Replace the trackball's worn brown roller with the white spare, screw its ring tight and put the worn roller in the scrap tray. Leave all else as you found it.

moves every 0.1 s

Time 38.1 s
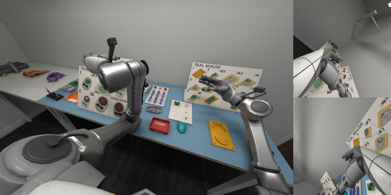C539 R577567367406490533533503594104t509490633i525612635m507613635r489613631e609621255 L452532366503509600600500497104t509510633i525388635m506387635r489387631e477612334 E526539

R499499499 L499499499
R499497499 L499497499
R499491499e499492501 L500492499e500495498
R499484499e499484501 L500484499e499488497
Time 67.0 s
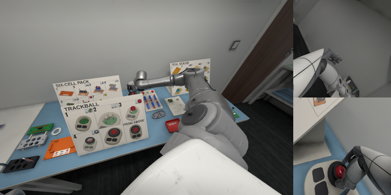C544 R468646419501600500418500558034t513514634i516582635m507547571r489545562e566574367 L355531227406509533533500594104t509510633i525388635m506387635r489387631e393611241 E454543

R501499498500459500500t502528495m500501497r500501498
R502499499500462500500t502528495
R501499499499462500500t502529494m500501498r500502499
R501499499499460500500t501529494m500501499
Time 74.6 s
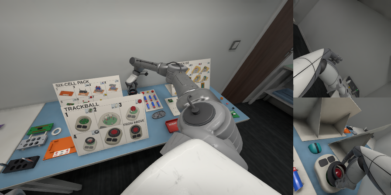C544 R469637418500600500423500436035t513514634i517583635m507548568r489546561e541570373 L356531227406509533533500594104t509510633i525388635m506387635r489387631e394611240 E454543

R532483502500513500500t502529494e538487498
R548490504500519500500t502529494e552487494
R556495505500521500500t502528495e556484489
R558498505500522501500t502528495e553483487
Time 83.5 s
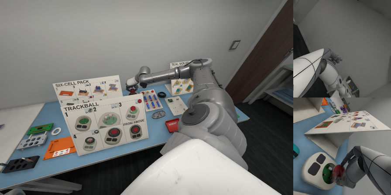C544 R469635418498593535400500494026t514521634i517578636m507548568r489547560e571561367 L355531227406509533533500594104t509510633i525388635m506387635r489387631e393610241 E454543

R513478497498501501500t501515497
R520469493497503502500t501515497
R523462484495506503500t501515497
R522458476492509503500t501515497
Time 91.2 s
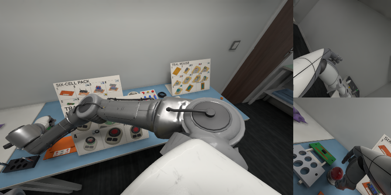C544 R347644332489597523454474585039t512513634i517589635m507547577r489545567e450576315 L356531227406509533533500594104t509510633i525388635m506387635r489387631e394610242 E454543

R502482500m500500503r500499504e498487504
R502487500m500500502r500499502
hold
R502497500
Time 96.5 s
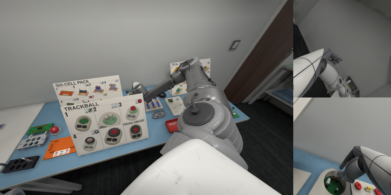C544 R469643423473591533492464593001t516538634i517563635m507547581r489543571e561563371 L356531227406509533533500594104t509510633i525388635m506387635r489387631e393610241 E454543

hold
hold
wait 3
R499498498
hold
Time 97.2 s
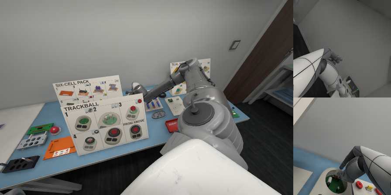C544 R468644423473590533492464593001t516538634i517563635m507547581r489543571e560563371 L355531227406509533533500594104t509510633i525388635m506387635r489387631e393610241 E454543

hold
hold
R500504499
R500509499500501500500
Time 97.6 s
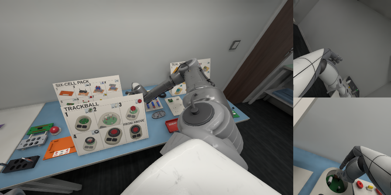C544 R468645423473591533492464593001t516538634i517563635m507547581r489543571e560564371 L356531227406509533533500594104t509510633i525388635m506387635r489387631e393610241 E454543

R500512498
R499513498
R500514498
R500513498
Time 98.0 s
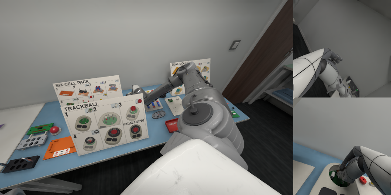C544 R468651423473591533492464593001t516538634i517563635m507547581r489543571e559568370 L356531227406509533533500594104t509510633i525388635m506387635r489387631e393610241 E454543

R500511498e494507500
R501508499
R500505499
R500504499500500500500i500499500
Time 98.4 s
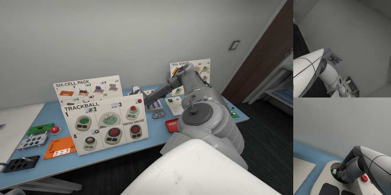C544 R468653423473590533493463593001t517539634i517565636m507547581r489543571e557570371 L355531227406509533533500594104t509510633i525388635m506387635r489387631e393610242 E454543

hold
hold
Rt499498501i500498500
Rt499497501
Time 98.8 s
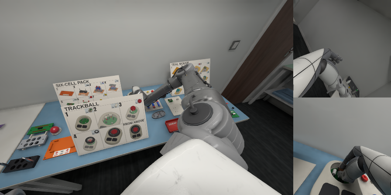C544 R468653423473590533493463593001t517539634i517565636m507547580r489543571e557570371 L355531227406509533533500594104t509510633i525388635m506387635r489387631e393611241 E454543

Ri500497499
hold
Rt500499501
Rt500503501i500498500
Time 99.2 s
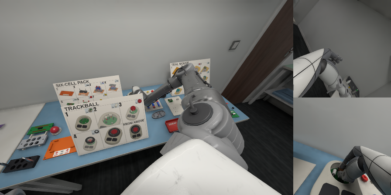C544 R468653423473590533493464593001t517539634i517565636m507547580r489543571e557570371 L355531227406509533533500594104t509510633i525388635m506387635r489387631e393611241 E454543

Ri500499500
Rt500504500
Rt500503500
Rt501506498i502490497m500500499r500500499
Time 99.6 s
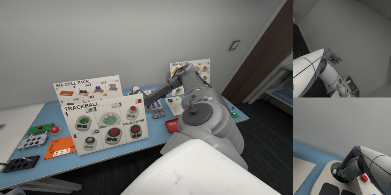C544 R468653423473590533493464593000t517542635i517566636m507547580r489543571e557570371 L355531227406509533533500594104t509510633i525388635m506387635r489387631e393611241 E454543

Rt501512495i503484495m500500496r500500497
Rt502517493i504479492r500500497
Rt502517494i503480493m500500496r500500497
R500501499t501516494m500500497r500500497
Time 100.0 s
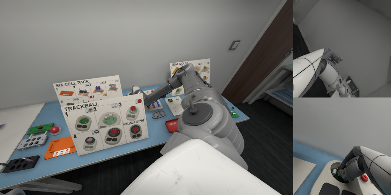C544 R468653423473590533493464593000t517543634i518564636m507547576r489543567e557570371 L355531227406509533533500594104t509510633i525388635m506387635r489387631e393610241 E454543

R500499499t502516494i502481493m500500497r500500497
R500497499t502516494m500500497r500500497
R500495499t502516494m500500497r500501497
R500494498t502517494m500500497r500501497
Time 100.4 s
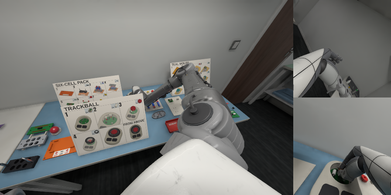C544 R468652423473590533493464593000t517542634i517564636m507547572r489544563e558570370 L356531227406509533533500594104t509510633i525388635m506387635r489387631e393610241 E454543

R500493498t502517494m500500497r500501497
R500492498t502517493m500500497r500501498
R500492499t502517493m500501497
R500491499t502517493r500502499
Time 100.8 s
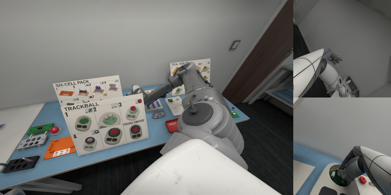C544 R468650422473590533493464593000t517542634i517564636m507548568r489545561e559568370 L356531227406509533533500594104t509510633i525388635m506387635r489387631e393610241 E454543

R500489499t502517494
R500488498t502517494
R501488498t502517494
R501488498t502517494
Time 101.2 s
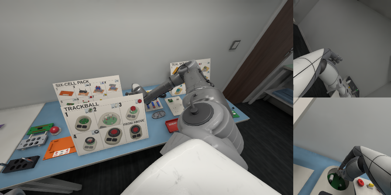C544 R468646422473590533493464593000t517542634i517563636m507548568r489547560e560566371 L356531227406509533533500594104t509510633i525388635m506387635r489387631e393610241 E454543

R500490499t502517494e500492501
R499494499t502517493
Rt502518493
R500499498t502517493
Rt502517494
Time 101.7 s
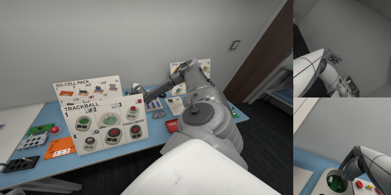C544 R468644422473590533493464593000t517542634i517564636m507548568r489547560e560564371 L356531227406509533533500594104t509510633i525388635m506387635r489387631e394611241 E454543

Rt502517494
Rt502517494
R503495499500499499500t502517494
R507488499499497498500t502517494
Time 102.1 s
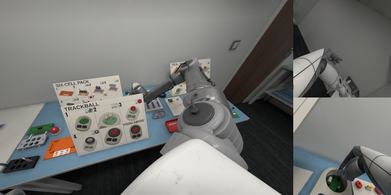C544 R469643422473591533491464593000t517542634i517563636m507548568r489547560e560564371 L356531227406509533533500594104t509510633i525388635m506387635r489387631e394611241 E454543

R515483499497492495500t502518493
R523481499494486492500t502518493
R530482497492480490500t502518493
R534484495490477490500t502517494
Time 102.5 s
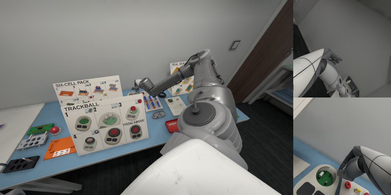C544 R477637422478595522472472592000t517542634i517563636m507548568r489547560e570552368 L356531227406509533533500594104t509510633i525388635m506387635r489387631e394611241 E454543

R539488491489475492500
R542490488488474494500
R546493483488475496500
R547494479489477499500
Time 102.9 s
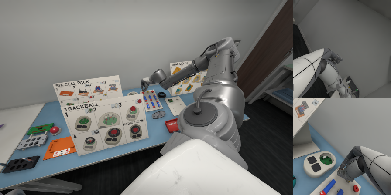C544 R496634415484599498437491577000t517542634i517563636m507548568r489547560e583539361 L355531227406509533533500594104t509510633i525388635m506387635r489387631e393611241 E454543

R548498474490480501500
R548501471491484503500
R547503468493487505500
R545504465494489506500
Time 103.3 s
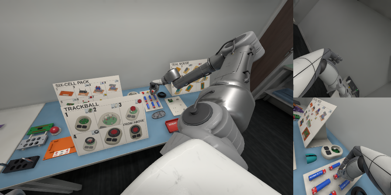C544 R515634403481597484422495562000t517542634i517563636m507548568r489547560e594532352 L355531227406509533533500594104t509510633i525388635m506387635r489387631e393611241 E454543

R543504463496491506500
R540504461497493506500
R539505459498494507500
R537505457499494507500
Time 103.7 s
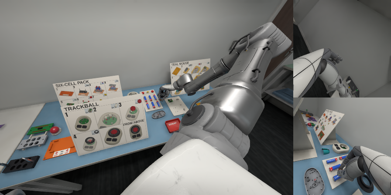C544 R531636388474594478417489554000t517542634i517563636m507548568r489547560e600525345 L355531227406509533533500594104t509510633i525388635m506387635r489387631e393611241 E454543

R534505455500495506500
R532505453500496505500
R528504451500496505500
R524503449501495505500
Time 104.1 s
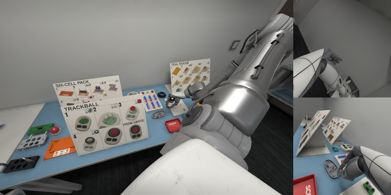C544 R543637369467592478415481549000t517542634i517563636m507548568r489547560e602519340 L355531227406509533533500594104t509510633i525388635m506387635r489387631e393611241 E454543

R519503449502495505500
R516503450502496504500
R512504456502497503500
R508505463502497502500
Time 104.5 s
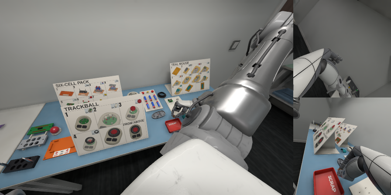C544 R549639351463591481414475544000t517542634i517563636m507548568r489547560e603516338 L355531227406509533533500594104t509510633i525388635m506387635r489387631e393611241 E454543

R504507473
R502507483501498500500
R501506490500499500500
hold
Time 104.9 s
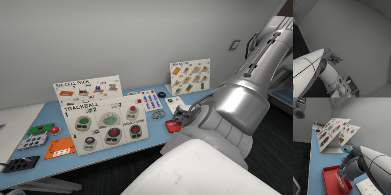C544 R550642345463591481413474542000t517542634i517563636m507548568r489547560e603518338 L355531227406509533533500594104t509510633i525388635m506387635r489387631e393611241 E454543

hold
hold
R498506499
R496514499
R496521499
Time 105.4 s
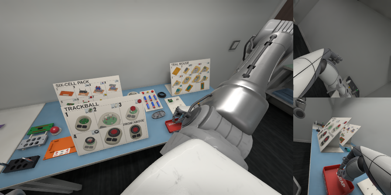C544 R549645345463591481413474542000t517542634i517563636m507548568r489547560e603521340 L355531227406509533533500594104t509510633i525388635m506387635r489387631e393611241 E454543

R497523499
R499519499
R500513498
R500506498
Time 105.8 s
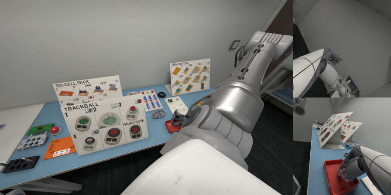C544 R548653345463591480413474542000t517542634i517563636m507548568r489547560e602529344 L355531227406509533533500594104t509510633i525388635m506387635r489387631e393611241 E454543

hold
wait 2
Rt501509497i501491497
R500500499t500499500i500499500
Ri500501500
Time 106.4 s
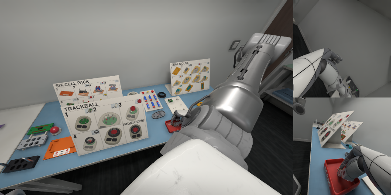C544 R548654345463591481413474542000t517541634i517564636m507548568r489547560e602530344 L355531227406509533533500594104t509510633i525388635m506387635r489387631e393611241 E454543

hold
Rt500499500i500500499
Ri500500499
R500499499t499494500i499504500m500500501
